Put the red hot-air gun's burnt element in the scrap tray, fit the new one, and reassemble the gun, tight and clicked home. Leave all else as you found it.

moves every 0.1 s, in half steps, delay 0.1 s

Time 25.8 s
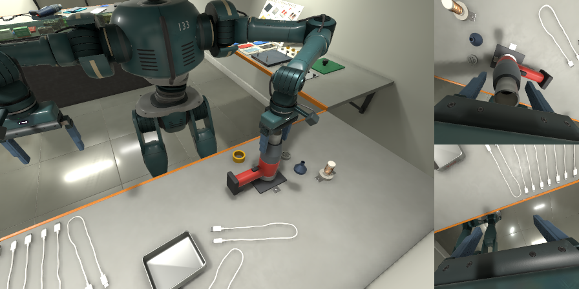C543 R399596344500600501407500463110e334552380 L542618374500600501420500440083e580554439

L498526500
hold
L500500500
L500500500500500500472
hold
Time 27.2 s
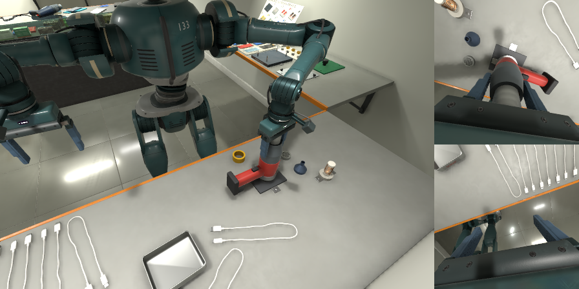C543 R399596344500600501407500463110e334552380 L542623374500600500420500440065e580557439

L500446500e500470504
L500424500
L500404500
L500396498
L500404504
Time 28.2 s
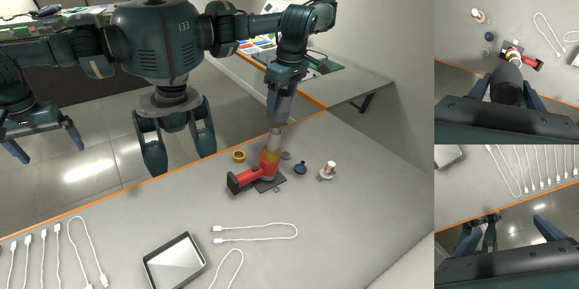C543 R399596344500600501407500463110e334552380 L543586387500600500420500440065e582546453

L506568574e510526578
L504588558
L502596544
L502600532
L500604524
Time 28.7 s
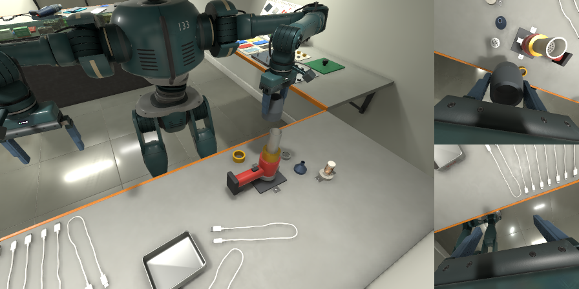C543 R399596344500600501407500463110e334552380 L544607404500600500420500440065e583554469

L500604518
L500604514
L502604510
L502604506
L500592502e502518478
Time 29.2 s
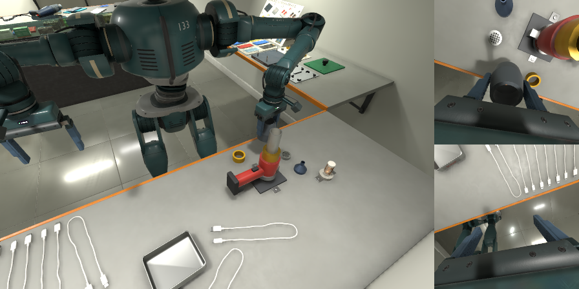C543 R399596344500600501407500463110e334552380 L544633407500600501420500440065e583560469

L500576502
L500550500
L500528500
L500512500
hold
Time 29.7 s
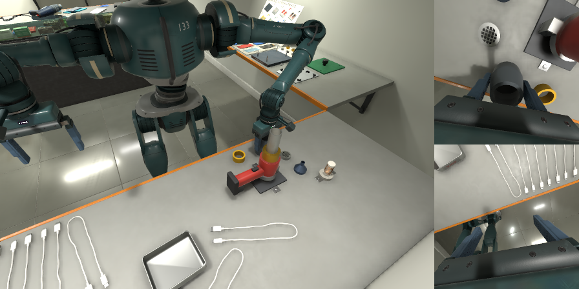C543 R399596344500600501407500463110e334552380 L545651408500600500420500440065e583565464

hold
L500498500500500500513
hold
hold
hold
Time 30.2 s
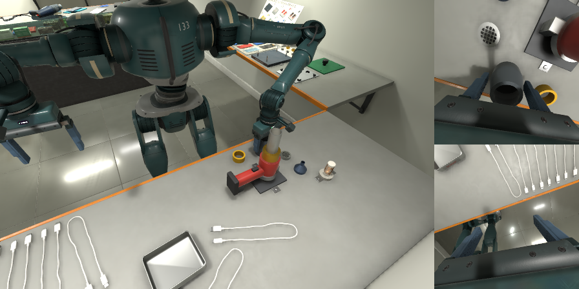C543 R399596344500600501407500463110e334552380 L544652408500600500420500440078e583565464

L500498500500502500500
L500482500500508500500
L500460500500516500500
L500440500500520500500
L500426498500518500496
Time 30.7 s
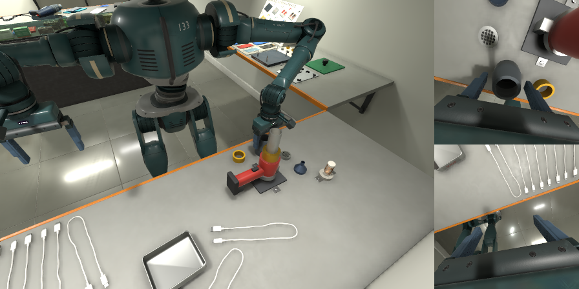C543 R399596344500600501407500463110e334552380 L545646408500600500415500447078e583564466

L500410498500518500500
L500398496500518500500
L500390494500520500500
L498390492502520500500e500472502
L500392486502518500500e500468488
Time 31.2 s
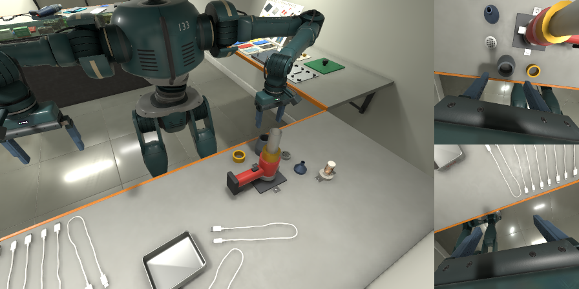C543 R399595344500600501407500463110e334552380 L544616407500600500407500464074e583556472

L500394478500518500500
L498396468500518502500
L496400456502518500500
L494422434502518500500
L494450414500520500500
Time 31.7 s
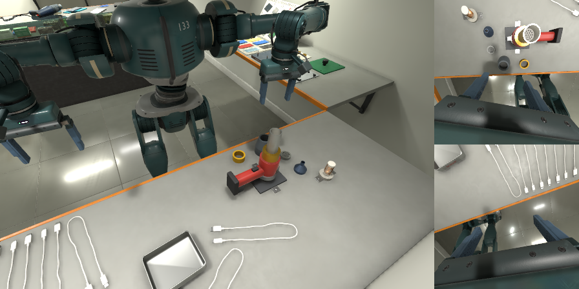C543 R399596344500600501407500463110e334552380 L544589396500600500402500481074e583548460

L494496406500520500500e486476414
L494538408500518500500
L494566426500518500500
L496582446500518500500
L498584470498518500500
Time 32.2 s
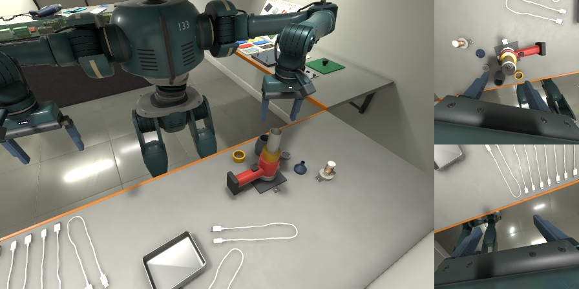C543 R399596344500600501407500463110e334552380 L542599375500600501400500499074e580548441

L500584490498520500500
L500584500498520500500
L500580502498518500500
L500568502500518500500e500518496
L500550500500518500500
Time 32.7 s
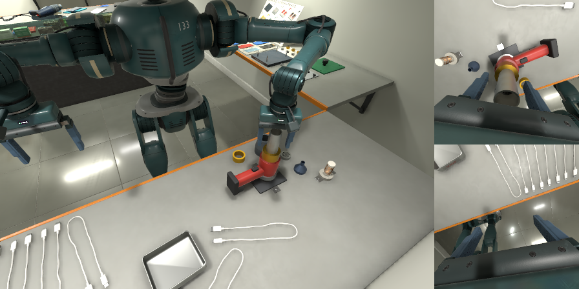C543 R399596344500600501407500463110e334552380 L542619374500600500401500515074e580555439

L500528500
hold
hold
L500500500500500500472
L500500500
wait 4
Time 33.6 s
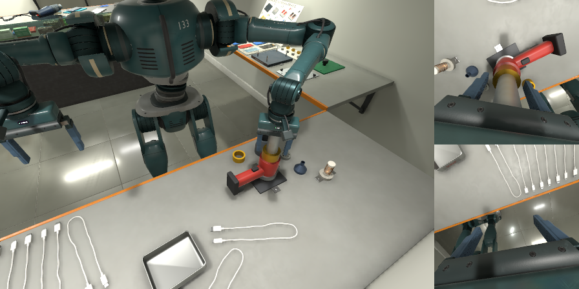C543 R399596344500600501407500463110e334551380 L542624374500600500402500522074e580557439

hold
hold
hold
hold
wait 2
L500500500500454500500
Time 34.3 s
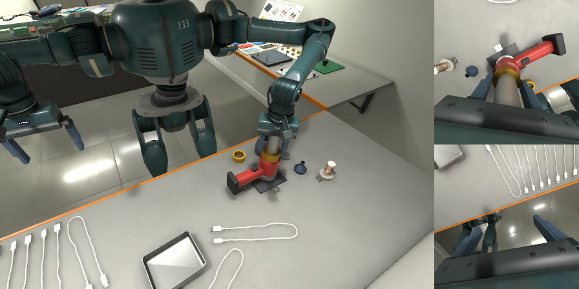C543 R399596344500600501407500463110e334551380 L542624374500600500402500522057e580557439

L500500500498406498500
L500500500498390498500
L502498500500388498500
Re500500502 L502498500500386498500e500496498
L502500500500388498500
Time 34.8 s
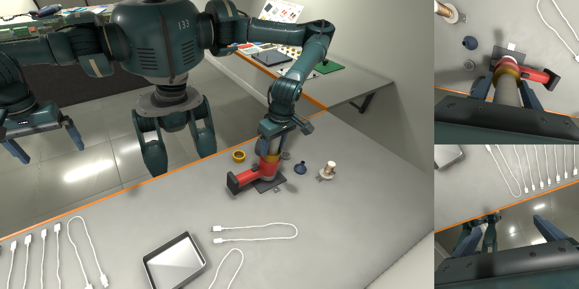C543 R399596344500600501407500463110e334551380 L542624374499600500428499431057e580557439

L502500500500388498500
L500500500502388498500
L500500500502388498500e498496496
L502498500502386498500
L502500500502386498500
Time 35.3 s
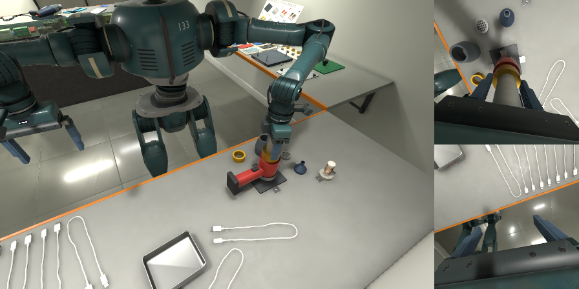C543 R399596344500600501407500463110e334551380 L542624374500600499514499401057e580557439

L502500500502388500500
L500500500500386500500e498496500
L500500500500386500500
L500500500500388498500
L502498500500386498500
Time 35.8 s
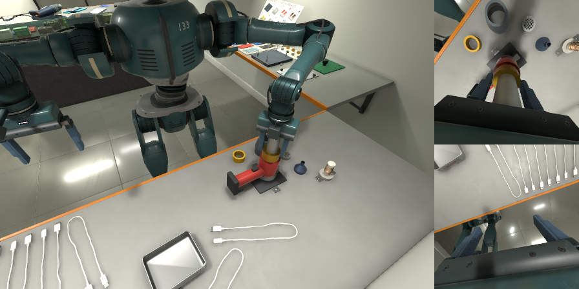C543 R399596344500600501407500463110e334551380 L542623374500600500593500464057e580557439

L502498500500386498500
L502500500500388498500e502498500
L500498500500388498500
L500498500500388498500
L500498500500386498500e502500498
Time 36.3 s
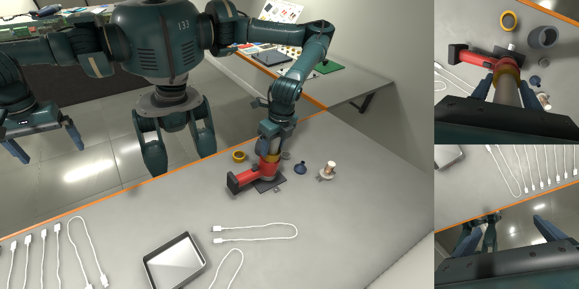C543 R399596344500600501407500463110e334551380 L542623374499600500577501564057e580558439

L500498500500386498500
L502500500500390498500
L500500500500388498500e500498496
L500498500500388498500
L500498500500396500511
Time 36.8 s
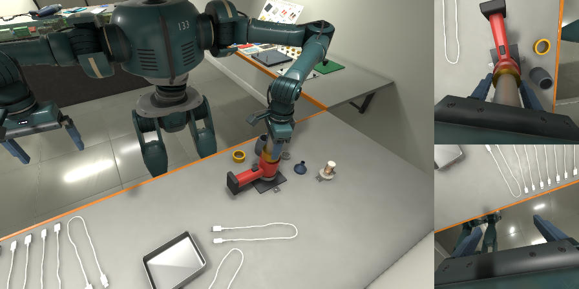C543 R399596344500600501407500463110e334551380 L542623374500600499471501596057e580558439

L500500500500434500500
hold
L500500500
L500500500500508500500
L500500500500546500500
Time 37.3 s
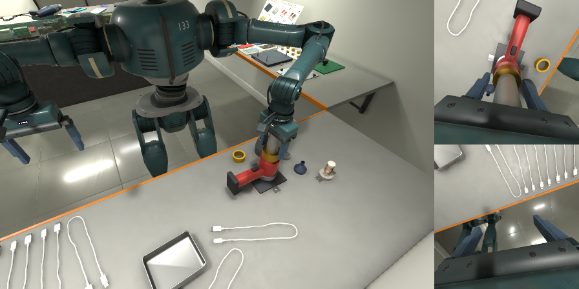C543 R399596344500600501407500463110e334551380 L542623374500600500447500585068e580559439

L500500500502590500500e502494498
L500500500502610502500
L500500500500614502500
L500502500500612500500
L500500500500612500500e502496498
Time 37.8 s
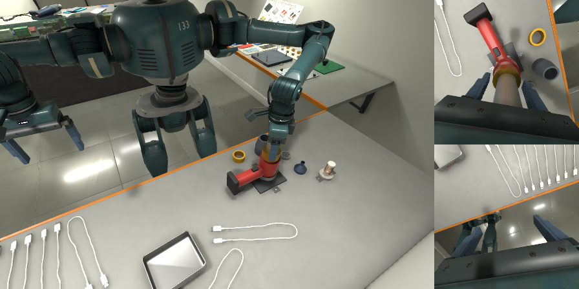C543 R399596344500600501407500463110e334551380 L542623374500600500539500592068e580559439

L500500500500612500500
L500500500500612500500
L500500500500612502500
L500500500502614502500e500496498
Re500506498 L500502500500614500500
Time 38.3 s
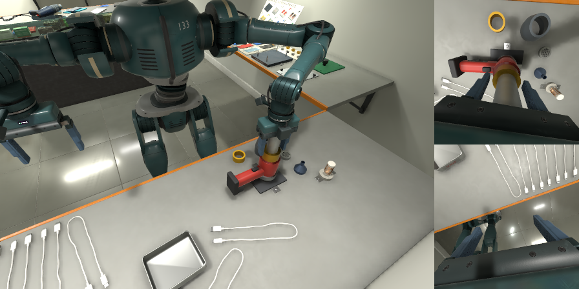C543 R399596344500600501407500463110e334551380 L542623374500600500599500511068e580558439

L500500500500612500500
L502500500500612500500e498496502
L500500500500614502500
L500500500500612502500
L500500500500612500500
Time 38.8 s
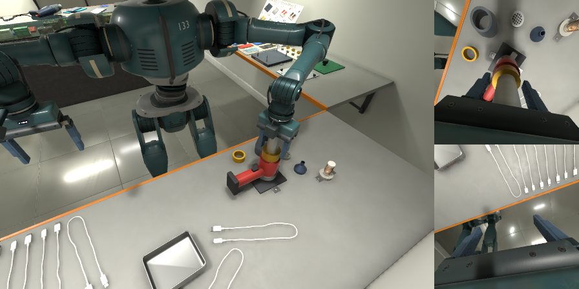C543 R399596344500600501407500463110e334552380 L542624374500600500566500425068e580557439

L500500500500612500500
L500500500502614500500e498494496
L500500500502612500500
L500500498500614502500
L500502500500612502500
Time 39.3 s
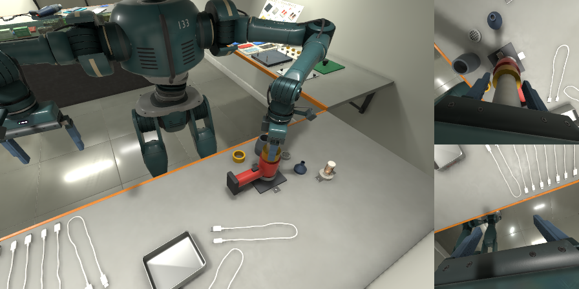C543 R399596344500600501407500463110e334551380 L542623374500600500466500406068e580557439

L500500500500612500500
Re500500502 L500500500500612500500e500494498
L500500500500604500478
L500500500500564500500
L500500502502524500500
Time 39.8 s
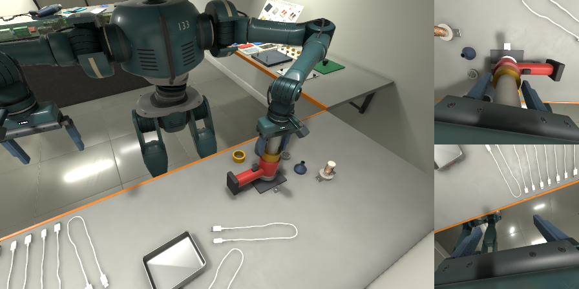C543 R399596344500600501407500463110e334551380 L542623374500600499402500480057e580557439

hold
hold
hold
L500500502500452500500
L500500502500404498500
L500500502500388498500e500500500
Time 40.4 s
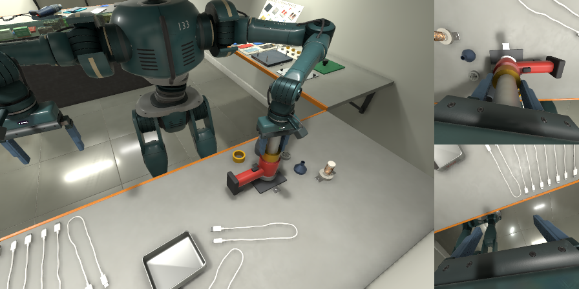C543 R399596344500600501407500463110e334551380 L542623374500600500405500468057e580557439

Re500506498 L500500500500386498500
L500500500500384498500
L500500500500386498500e500500500
L500500500500388500500
L500500500500386500500
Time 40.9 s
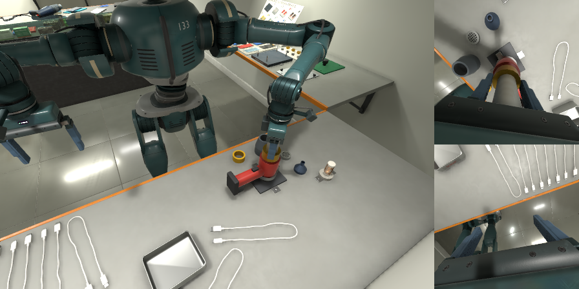C543 R399596344500600501407500463110e334552380 L542623374500600500492500400057e580558439

L500500500500386500500e500498498
L500500500500388500500
L500500500500388498500
Re500500502 L500500500500388498500e500498498
L500500498500388498500
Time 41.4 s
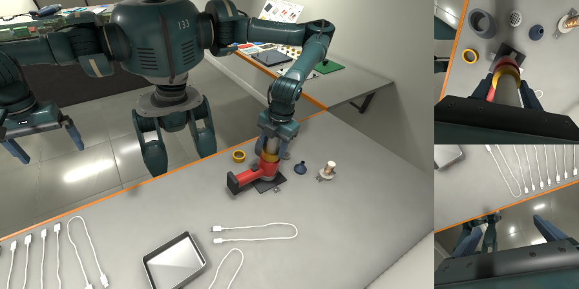C543 R399596344500600501407500463110e334551380 L542623374500600500583500445057e580557439

L500500498500386498500
L500500498498386498500
L502500498498388498500e502500500
L502500498500388498500
L502500498500386498500
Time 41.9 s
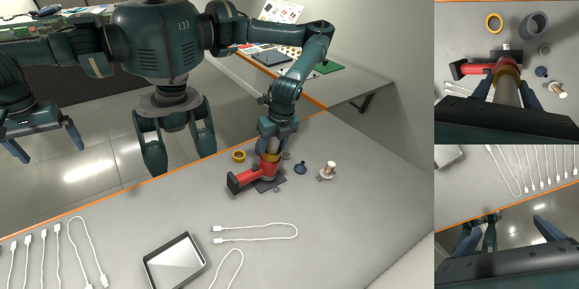C543 R399595344500600501407500463110e334551380 L542623374499600500589501546057e580558439

L502500498500388496500e500498496
L502500498500386496500
L502500500502386498500
L502500500502388498500e500500496
L502500500502388498500
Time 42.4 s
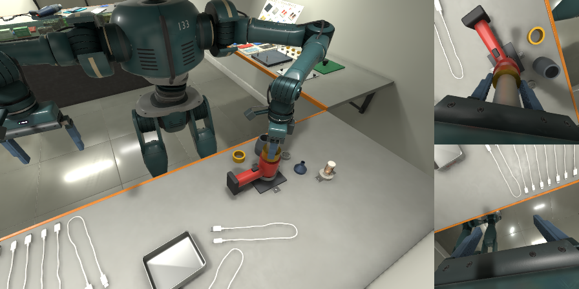C543 R399596344500600501407500463110e334551380 L542623374500600499513501599057e580558439

L502500500502396498511
L502500500502434500500
L502500500500476500500
L500500500500496500500
L500500500500508500500
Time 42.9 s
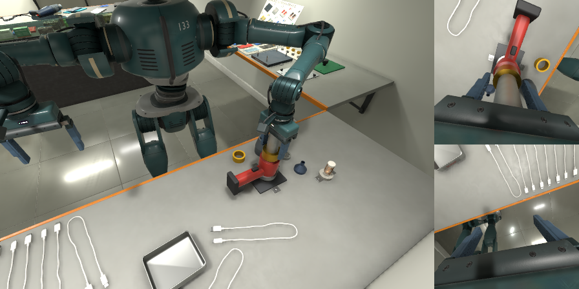C543 R399596344500600501407500463110e334551380 L542623374500600499445501583068e580559439

L500502500502548500500e500494496
L500502500502590500500
L500500500500610500500
L500500502500614500500
L500500502500612502500e502496500
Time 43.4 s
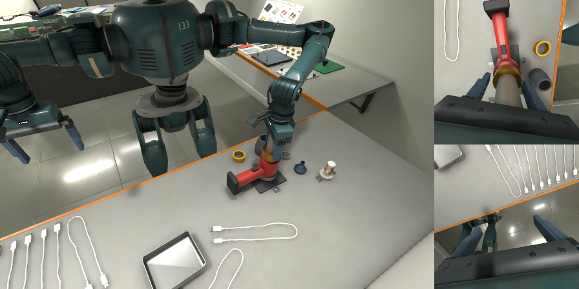C543 R399596344500600501407500463110e334551380 L542623374500600500508500600068e580558439

L500500500500614502500
L500500498500614500500
L500500500500614500500
L500500500500614500500e502496498
Re500508498 L500500500500612500500
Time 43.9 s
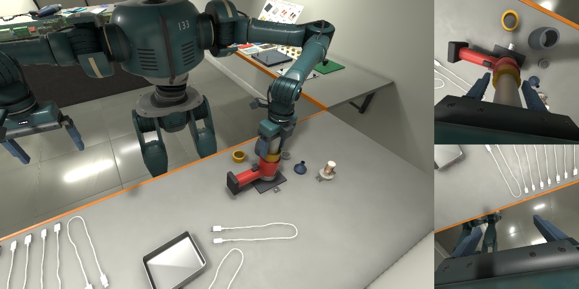C543 R399596344500600501407500463110e334551380 L542623374500600500587500550068e580558439

L500500500500612500500
L500500500502614502500e500498502
L500500500502616502500
L500500500500612500500
L500502500500614500500
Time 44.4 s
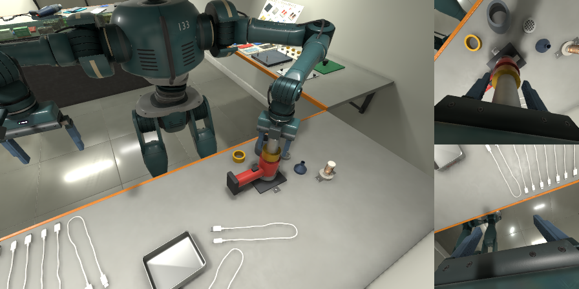C543 R399595344500600501407500463110e334552380 L542623374500600500585500448068e580558439

L500500500500614502500e500496500
L500500500500614502500
L500500500500614500500
L500502500500614500500
Re500500502 L500500500500612500500e500494498
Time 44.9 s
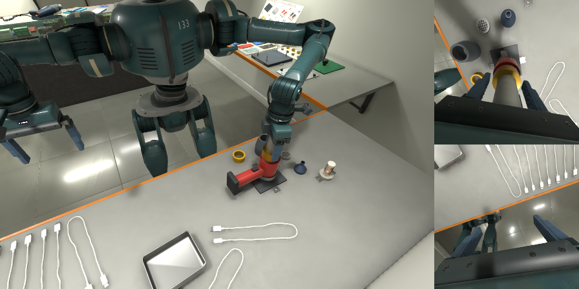C543 R399596344500600501407500463110e334551380 L542624374500600500495500400068e580558439

L500500500502614500500
L500500500502606500478
L500500500500566502500
L500500500500524500500
L500500500500504500500
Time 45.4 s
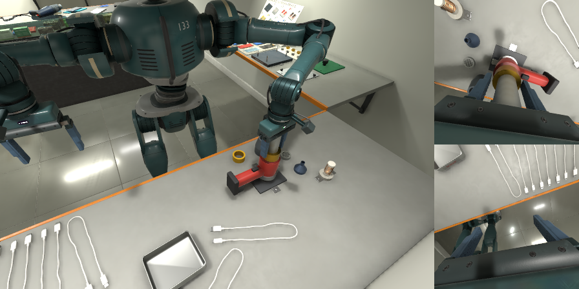C543 R399596344500600501407500463110e334551380 L542624374500600500418500443059e580557439

hold
hold
L500500500500452500500
L500500500502404498500
L500500500500386498500e500498500
